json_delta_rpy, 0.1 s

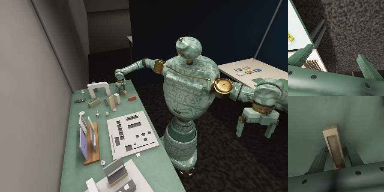R 192 -636 41, -1 0 -100, 100 1 -1, 48. L 313 452 367, 20 16 -97, -60 80 0, 110. Base. Camera 910 369 908, -57 -55 -62, -67 74 -5

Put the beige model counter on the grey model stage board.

{"right": {"position": {"x": 0.0, "y": -0.7, "z": -3.5}, "rotation": {"roll": 0.1, "pitch": -0.5, "yaw": 0.0}}}
